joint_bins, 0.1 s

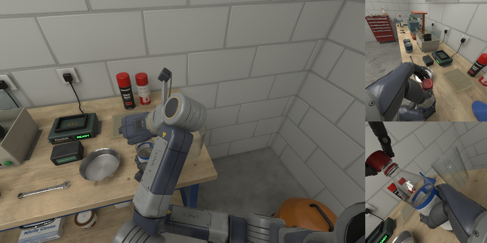R joints 13 25 -81 83 -56 -73 171, 550 21 992, 85 48 -22, 50 -87 1, 27, tips 15 26 121, 21 71 123, 4 66 124, -12 71 120, -28 100 105. L joints -47 51 3 83 -62 -115 106, 527 8 1149, 61 -5 -79, -8 -100 0, 26, tips 15 -29 124, 24 -70 125, 5 -71 125, -10 -43 56, -22 -42 51. Torso joints 667. Camera 113 -22 1534, 71 -18 -68, -24 -97 0

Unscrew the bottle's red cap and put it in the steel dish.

128 128 128 128 128 128 128 33 128 128 128 128 128 128 128 128 128 128 128 128 128 128 128 124 130 133 128 123 130 125 30 128 128 128 128 128 128 128 128 128 128 128 128 128 128 128 128
